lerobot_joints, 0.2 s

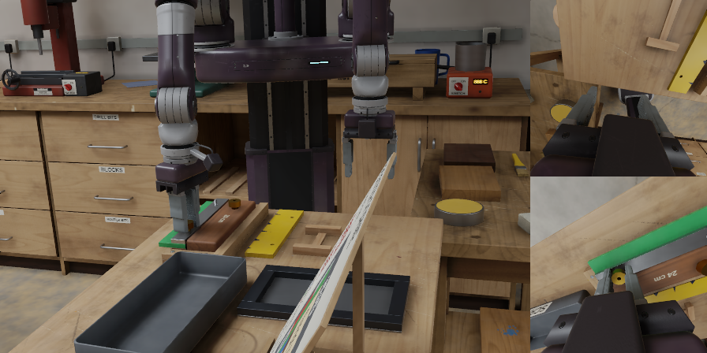R joints 3 55 31 70 0 24 118, 492 -208 56, 0 0 -100, -86 51 0, 24. L joints -6 36 34 106 3 3 -13, 365 154 106, 0 0 -100, -27 -96 0, 75. Torso joints 886. Base. Camera 1640 -26 478, -96 -3 -28, -1 100 -5
{"right_j1.pos": 2.5, "right_j2.pos": 55.5, "right_j3.pos": 30.9, "right_j4.pos": 70.2, "right_j5.pos": 0.0, "right_j6.pos": 23.5, "right_j7.pos": 118.2, "right_grip.pos": 26, "left_j1.pos": -6.3, "left_j2.pos": 36.0, "left_j3.pos": 34.4, "left_j4.pos": 106.3, "left_j5.pos": 3.3, "left_j6.pos": 3.2, "left_j7.pos": -13.0, "left_grip.pos": 80, "t1.pos": 885.7, "forward.pos": 0.0, "left.pos": 0.0, "turn_left.pos": 0.0}

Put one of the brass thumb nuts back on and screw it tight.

{"right_j1.pos": 2.5, "right_j2.pos": 55.5, "right_j3.pos": 30.9, "right_j4.pos": 70.2, "right_j5.pos": 0.3, "right_j6.pos": 23.4, "right_j7.pos": 147.0, "right_grip.pos": 17, "left_j1.pos": -6.3, "left_j2.pos": 36.0, "left_j3.pos": 34.4, "left_j4.pos": 106.3, "left_j5.pos": 3.4, "left_j6.pos": 3.3, "left_j7.pos": -13.0, "left_grip.pos": 80, "t1.pos": 885.6, "forward.pos": 0.0, "left.pos": 0.0, "turn_left.pos": 0.0}
